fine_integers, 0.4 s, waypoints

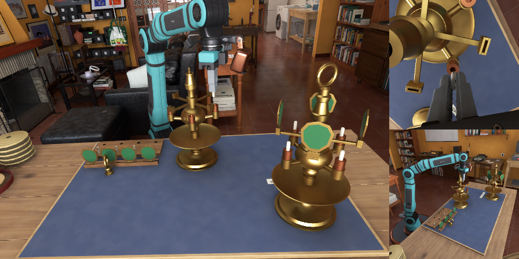R 529 453 1131, -1 -1 -100, -100 9 0, 7. Base. Camera 1294 641 1405, -83 -29 -47, -28 96 -8
52883,45320,113085,21088,-23119,76,669,0,0,0

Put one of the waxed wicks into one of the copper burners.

53315,45783,111243,21060,-23292,85,663,8,-9,-1
